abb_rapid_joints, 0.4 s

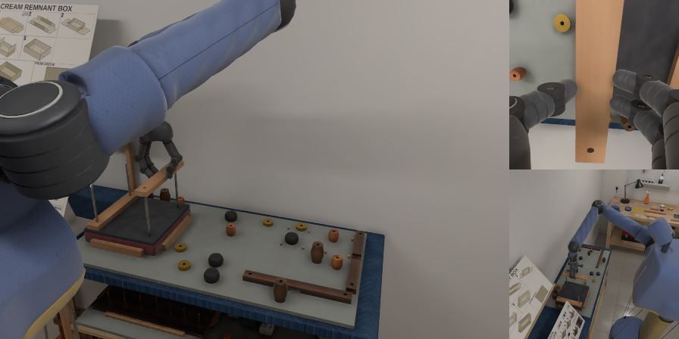R joints 108 20 -115 108 -70 11 86, 703 -26 244, 0 -4 -100, 0 100 -4, 36, tips 0 -29 176, 15 29 177, -15 29 177. Torso joints 844. Base. Camera -352 -666 801, 87 27 -41, 30 -95 1
MoveAbsJ [108.5,20.0,-114.6,108.1,-70.2,10.6,86.3], vmax, fine, tool0;
g_MoveTo 35.9;
Set_thumb [0.0,-29.3,175.7];
Set_index [15.2,29.0,177.2];
Set_middle [-15.2,29.2,177.2];
Set_torso [843.7];
Set_base [0.0,0.0,0.0];

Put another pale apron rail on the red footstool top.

MoveAbsJ [107.8,19.8,-114.8,107.9,-70.0,9.9,86.3], vmax, fine, tool0;
g_MoveTo 21.0;
Set_thumb [0.0,-9.2,168.8];
Set_index [15.2,12.3,172.3];
Set_middle [-15.2,13.3,172.4];
